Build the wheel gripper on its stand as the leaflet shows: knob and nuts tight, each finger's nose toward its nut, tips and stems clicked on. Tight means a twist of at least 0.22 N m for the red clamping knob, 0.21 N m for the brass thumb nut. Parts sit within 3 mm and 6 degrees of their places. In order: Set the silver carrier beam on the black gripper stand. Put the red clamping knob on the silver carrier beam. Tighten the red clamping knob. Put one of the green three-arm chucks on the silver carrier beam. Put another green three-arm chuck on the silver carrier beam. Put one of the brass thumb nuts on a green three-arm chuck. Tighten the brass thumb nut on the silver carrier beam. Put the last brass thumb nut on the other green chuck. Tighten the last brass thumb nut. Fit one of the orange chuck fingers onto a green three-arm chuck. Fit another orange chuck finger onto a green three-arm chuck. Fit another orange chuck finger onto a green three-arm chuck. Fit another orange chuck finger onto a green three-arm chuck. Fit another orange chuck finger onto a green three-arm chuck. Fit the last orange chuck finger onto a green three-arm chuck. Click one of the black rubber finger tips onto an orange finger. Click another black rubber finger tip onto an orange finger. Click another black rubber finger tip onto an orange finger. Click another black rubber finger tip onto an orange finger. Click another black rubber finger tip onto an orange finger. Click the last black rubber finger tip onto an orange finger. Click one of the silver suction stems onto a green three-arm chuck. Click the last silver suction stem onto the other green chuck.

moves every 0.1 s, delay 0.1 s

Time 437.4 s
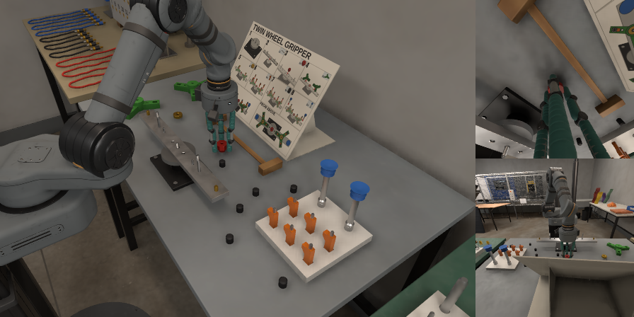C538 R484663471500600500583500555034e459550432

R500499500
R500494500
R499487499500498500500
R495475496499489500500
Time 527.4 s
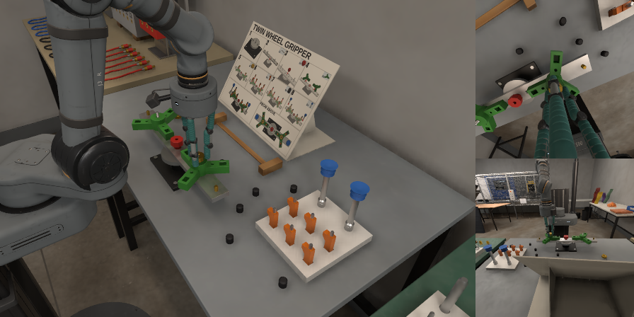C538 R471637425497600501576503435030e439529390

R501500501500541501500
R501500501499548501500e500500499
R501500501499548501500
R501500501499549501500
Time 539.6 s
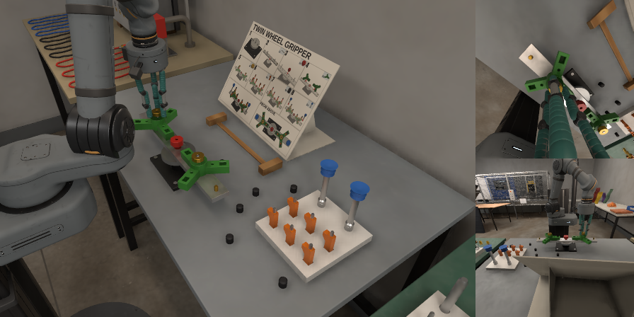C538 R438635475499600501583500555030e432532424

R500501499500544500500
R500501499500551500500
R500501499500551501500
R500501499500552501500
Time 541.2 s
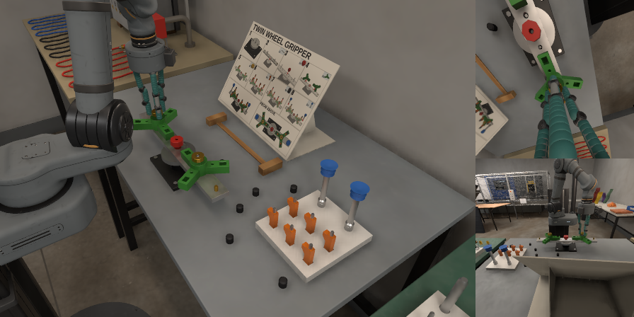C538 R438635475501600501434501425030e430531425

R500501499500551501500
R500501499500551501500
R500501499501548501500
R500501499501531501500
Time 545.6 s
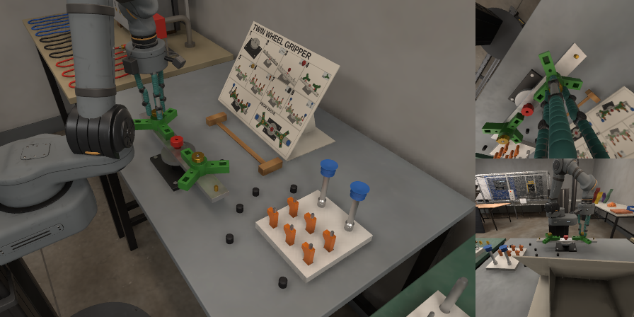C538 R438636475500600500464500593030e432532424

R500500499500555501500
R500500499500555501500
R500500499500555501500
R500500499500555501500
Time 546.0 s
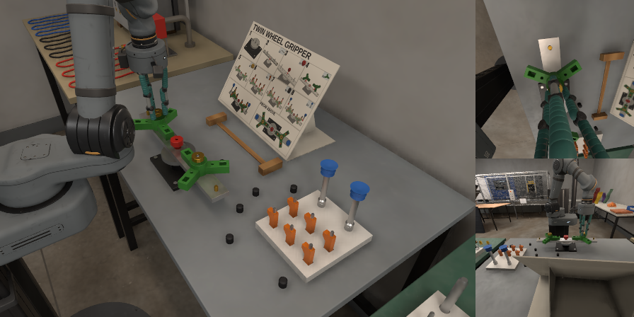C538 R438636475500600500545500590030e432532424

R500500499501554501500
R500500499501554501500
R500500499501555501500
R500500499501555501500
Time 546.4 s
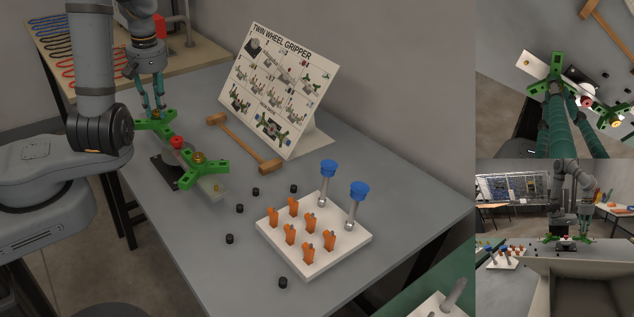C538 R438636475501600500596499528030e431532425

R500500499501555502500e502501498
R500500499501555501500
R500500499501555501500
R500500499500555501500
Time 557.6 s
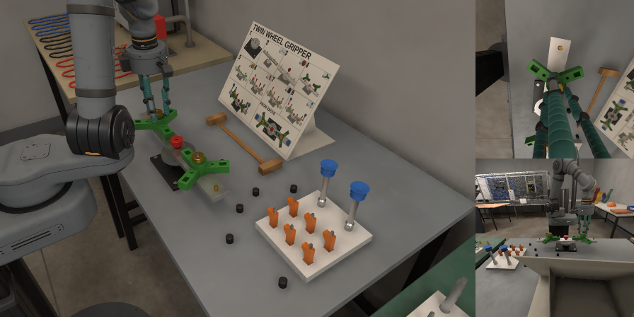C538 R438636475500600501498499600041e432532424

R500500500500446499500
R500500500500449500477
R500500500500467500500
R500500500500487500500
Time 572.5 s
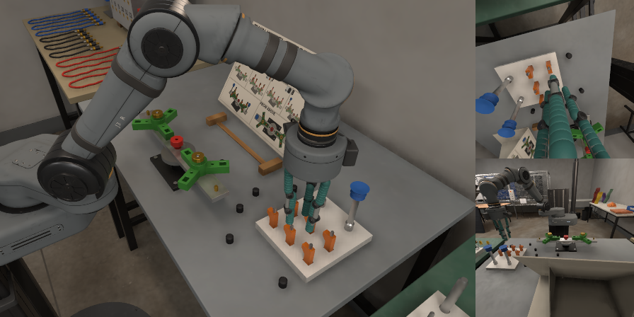C538 R529637372498600501454500411032e474545371

R508518494
R502511500500499499500
hold
hold
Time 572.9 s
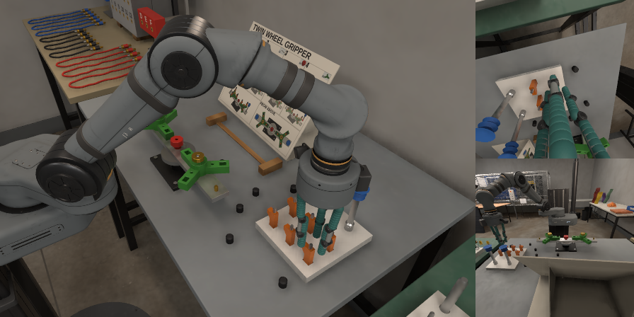C538 R533645367499600500455500411032e479550369

hold
hold
hold
R500506502e500503498
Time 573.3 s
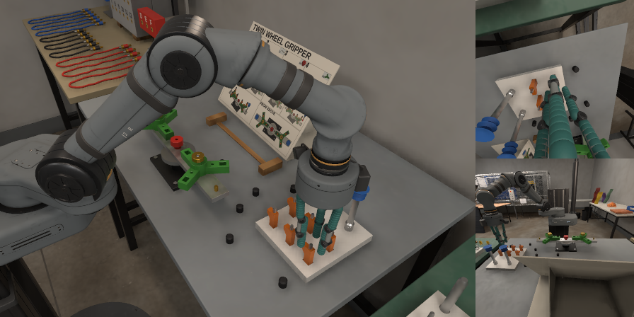C538 R533645367499600500455500411032e479549369

R500512504
R500520502500501499500
R500525502
R500521501
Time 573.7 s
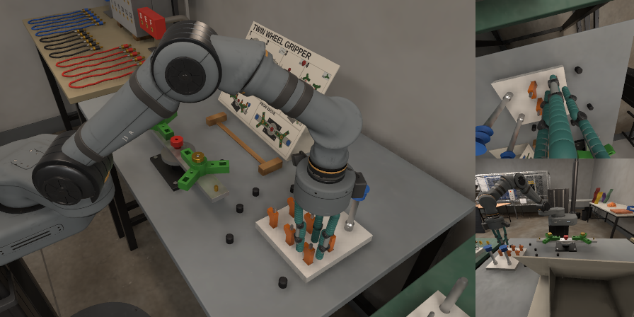C538 R533652368500600500455500411032e480551369

R500512500499500499474
R500505499
R500501500500500500500
hold
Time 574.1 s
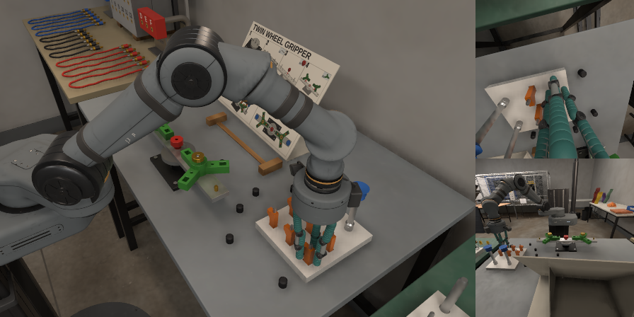C538 R533656368500600499454500411024e481553369

hold
hold
hold
hold
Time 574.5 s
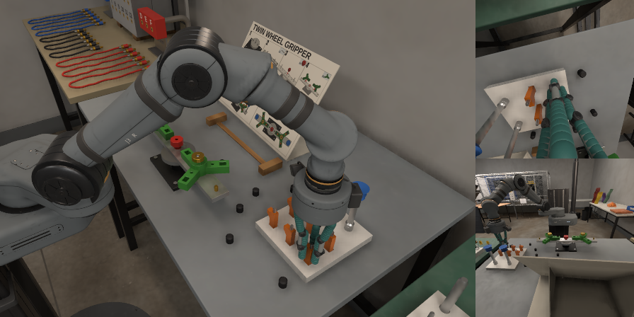C538 R533656368500600499454499411016e482553369

R501499501
R501494501
R501487501
R500478501
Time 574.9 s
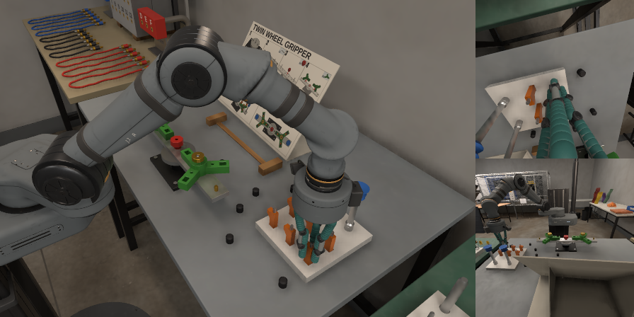C538 R533655368500600499454499411015e481553369

R499469502
R494458506
R488452513
R479453523
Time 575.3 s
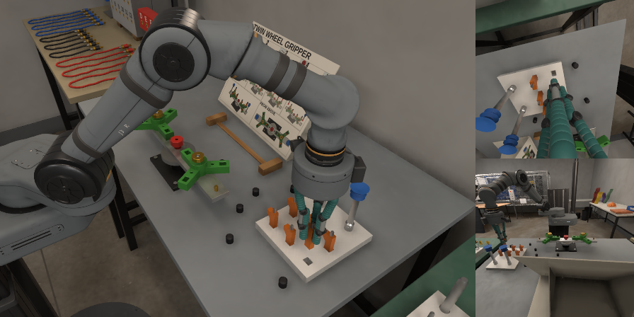C538 R531639370501600500454500411015e476547370

R470459532
R464469539
R461479543
R459488546e469486514
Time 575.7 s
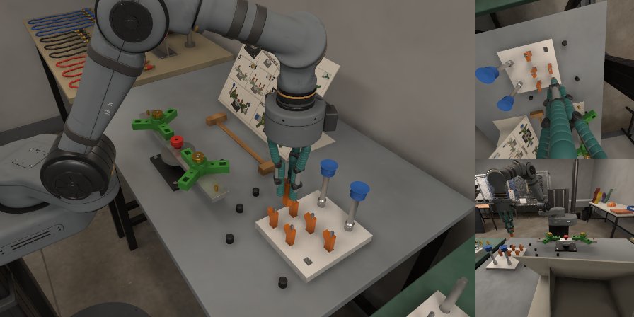C538 R518623384502600499454500411015e462536376

R457494547
R456497546
R457498547
R457499547
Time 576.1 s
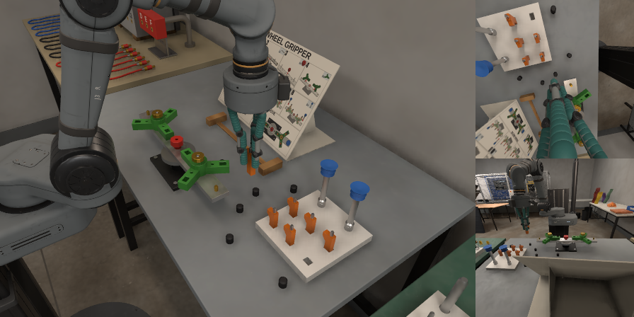C538 R500620404501600499454500411015e448531383

R457500547
R457500547
R457500547501500501500
R457500546
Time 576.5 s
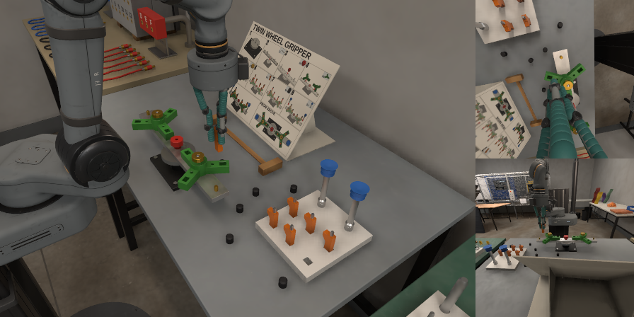C538 R482620425501600499454500411015e439528389

R457500546
R457501546
R458504546
R459508545
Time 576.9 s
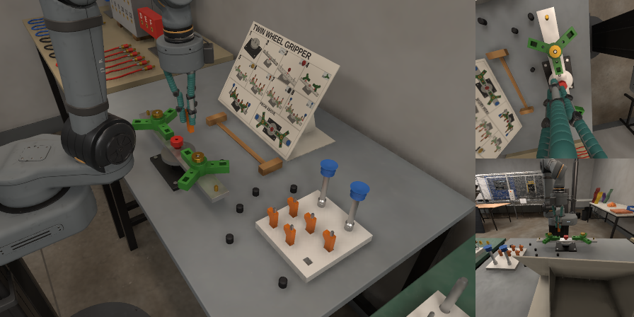C538 R463620445501600499454500411015e434528396

R461513542e500502528
R469519533501499501500e501503526
R479523522
R489520512
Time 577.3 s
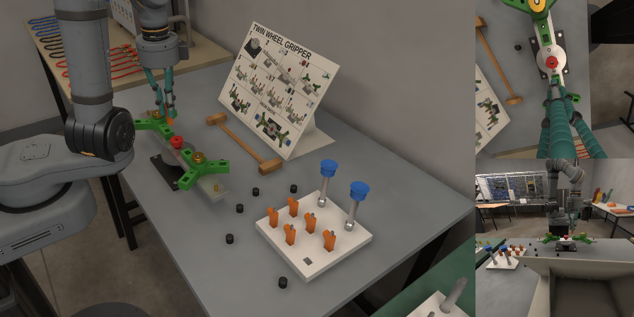C538 R448627461501600498455499411015e433529409

R497514504
R500507500
hold
hold
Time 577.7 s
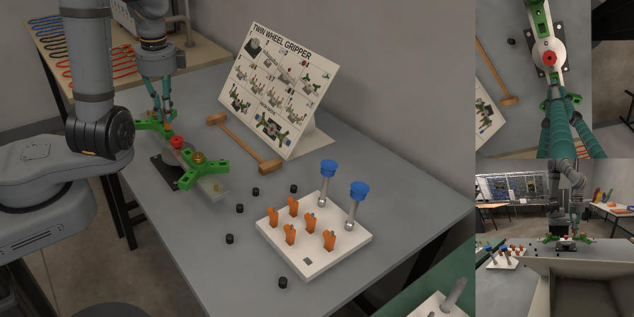C538 R446633463500600500455500411015e433529414

hold
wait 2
R499501499500499501500
R499502499499498501500
R500503499
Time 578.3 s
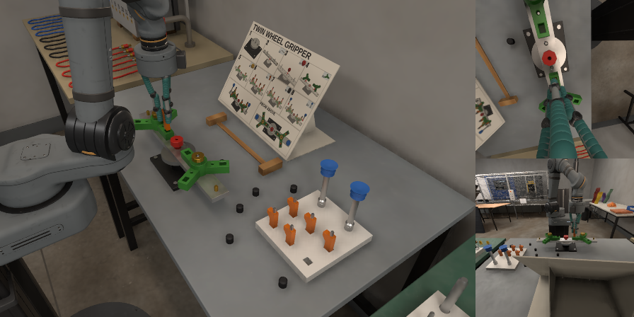C538 R446633463500600499456499410015e433529414

R500504500500500500500
R500505500
R500505500
R500505500
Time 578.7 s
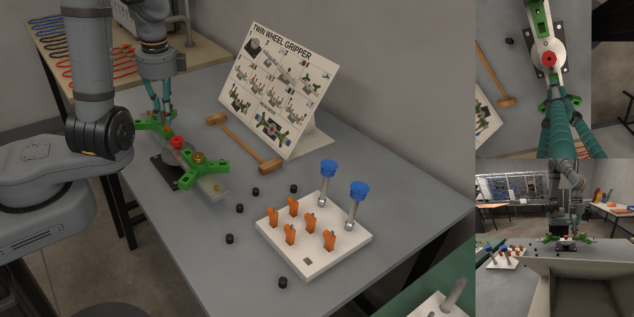C538 R446635463499600499456499410015e434530415

R500505500
R500505500
R500505500
R500505500
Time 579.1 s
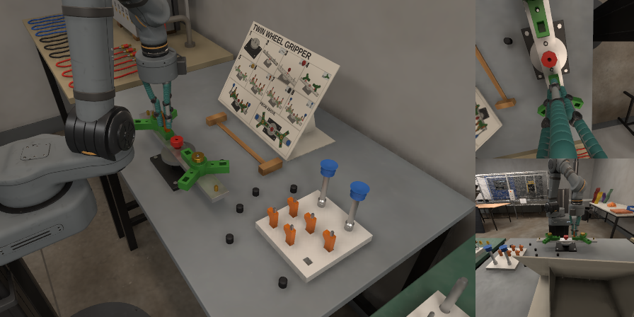C538 R446637463500600499456499410015e434530416

R500504500
R501504500
R500500500
hold
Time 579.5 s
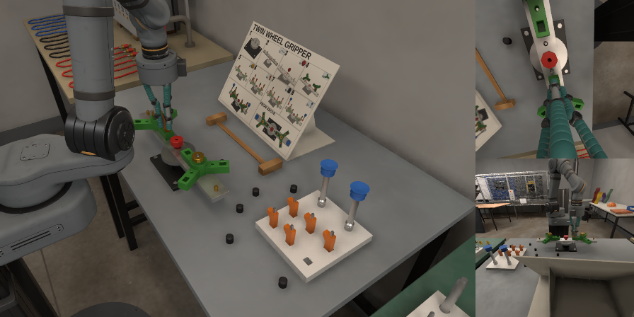C538 R446638463500600499456499410015e434530417

hold
hold
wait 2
R500500500500500500515
R500500500500500500511
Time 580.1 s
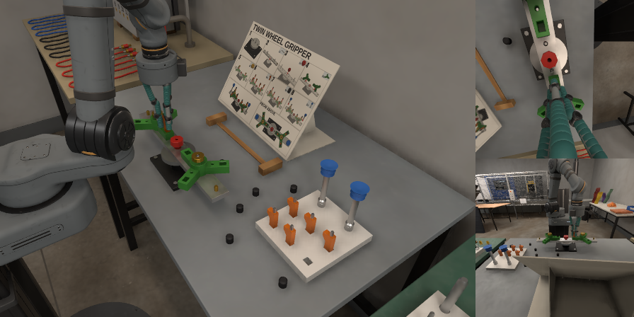C538 R446638463500600499456499410015e434530417

hold
hold
R501499500
R500495500
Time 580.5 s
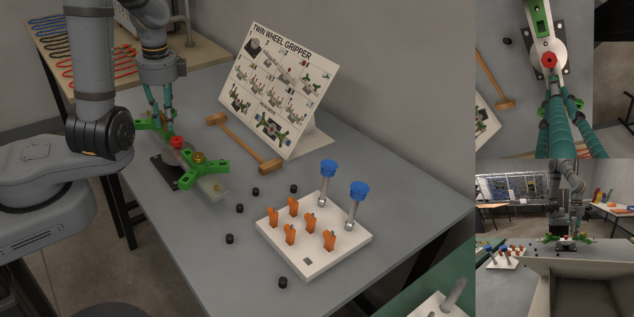C538 R446638463500600499456499410026e434530417

R500489499
R500480499
R500473500
R500471500
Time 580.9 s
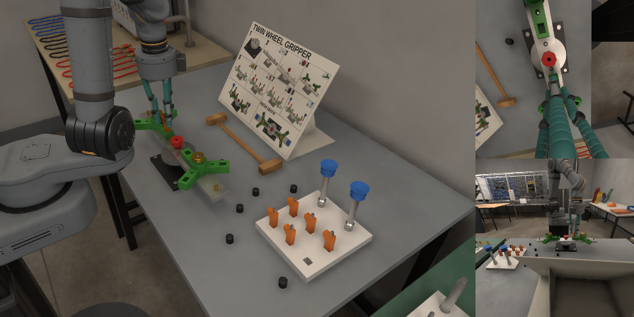C538 R446633463500600499456499410026e433529414

R500474500
R500481501
R500489501
hold
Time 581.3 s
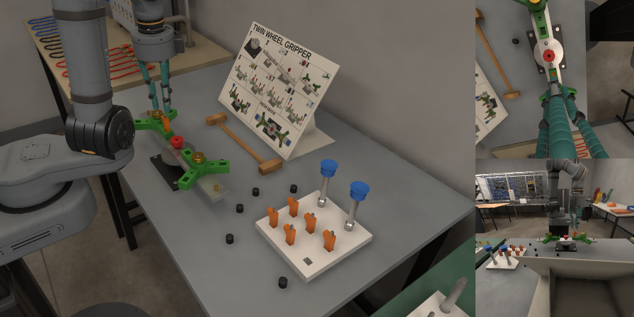C538 R446622463500600500456499410026e432528410

R500499500
hold
hold
B500498500
B500489500
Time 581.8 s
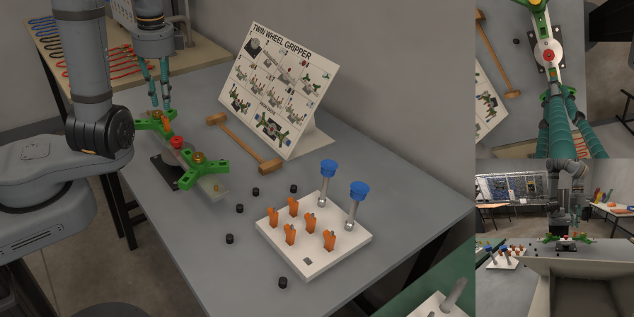C538 R446621463500600499456499410026e431528410

B500475500
B500461500
B499450500
B499444500
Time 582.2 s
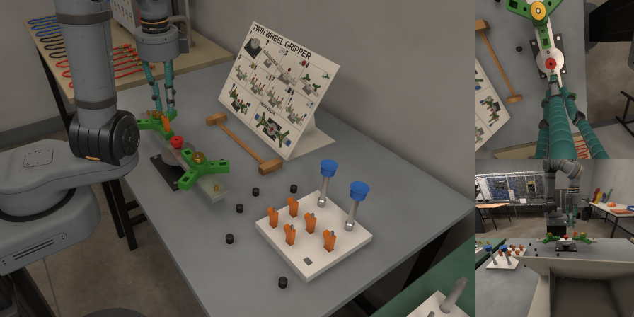C538 R451621455500600499456499410026e437528402

B500444500
B500449500
B500458500
B499471500
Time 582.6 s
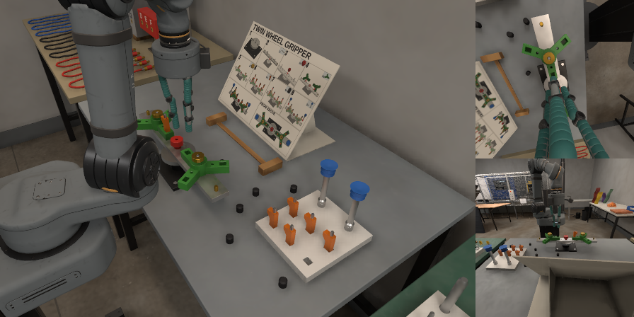C538 R465621435500600499456499410026e450528381

B499486500
hold
hold
hold
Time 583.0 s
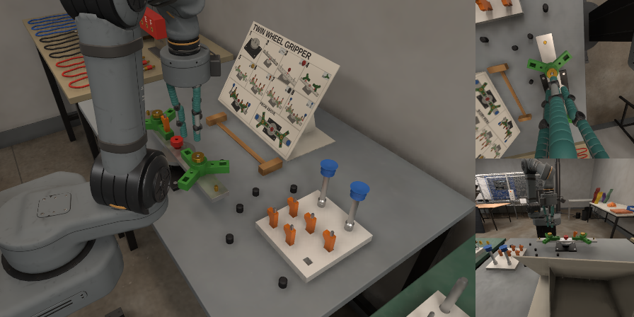C538 R469620428499600500456499410026e454528374

hold
hold
hold
hold
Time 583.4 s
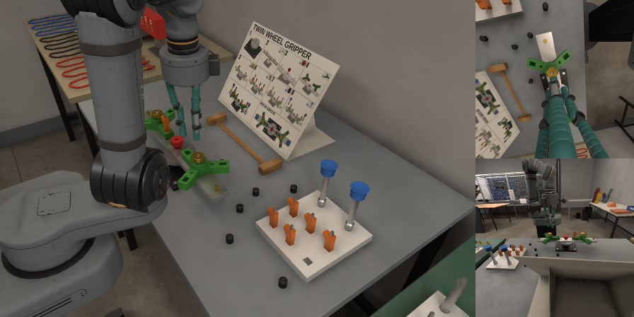C538 R469621428500600499456499410026e454528375

hold
R504501497
R510502494
R518504488
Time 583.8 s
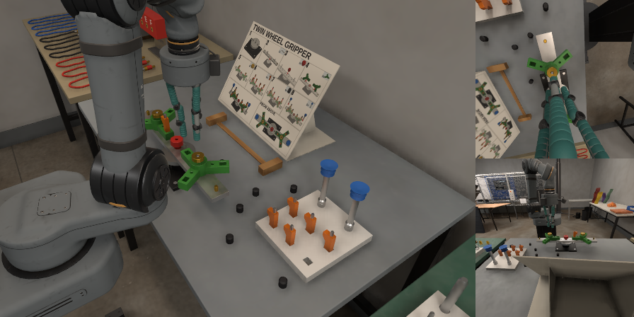C538 R469621428500600499457499410026e454528374

R527506483500500500506
R536508477
R543509472
R547510469
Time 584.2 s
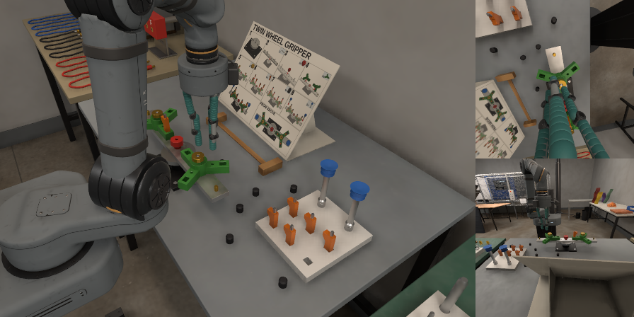C538 R481623421499600499456499410030e458529371

R549511468
R549511469
R549511469
R549511468
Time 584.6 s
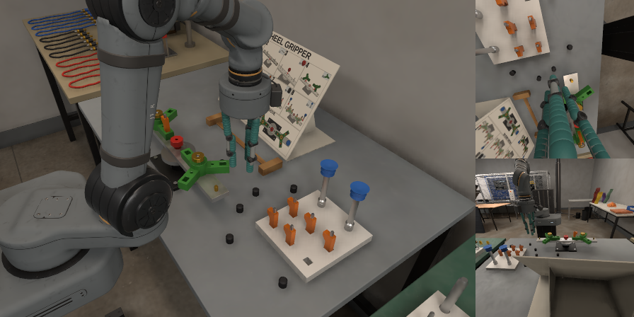C538 R501628407498600499456499410032e466530368

R548511468
R549511469
R549512469500501498500
R547513470
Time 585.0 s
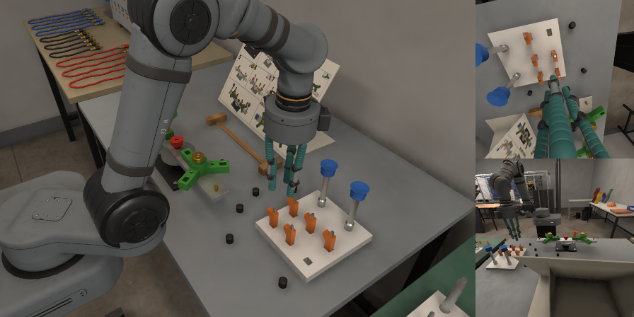C538 R523633393498600500456499410032e479534365

R544514472
R537515476
R528515482
R517513490
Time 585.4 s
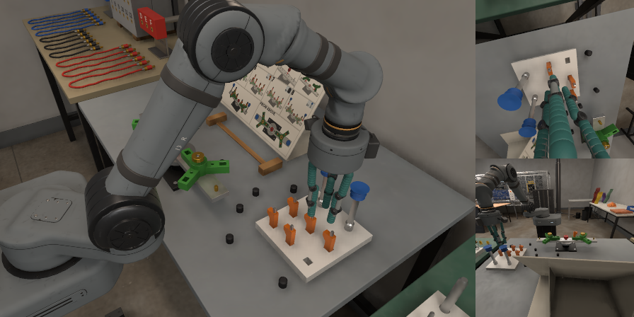C538 R541639380499600500456499410032e492541361

R507510497
R502505500
R500501501
hold
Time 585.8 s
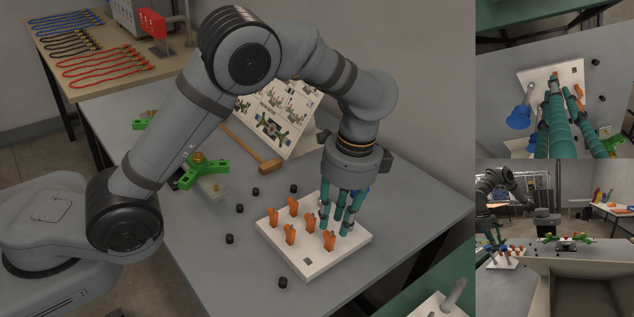C538 R546644377499600500456499410032e496544361

hold
hold
hold
R498505498
R497511496
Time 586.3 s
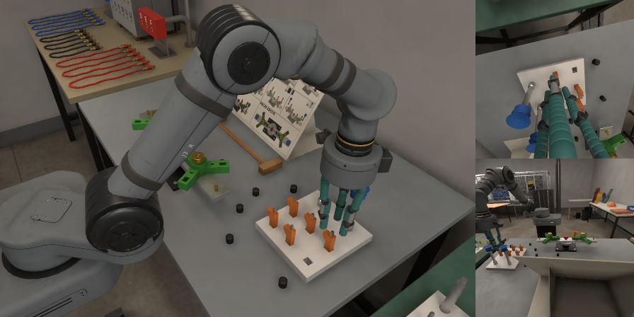C538 R546644378500600500456500410032e496544361

R498521496501500500500
R499528498
R500524500
R500515501500500499475
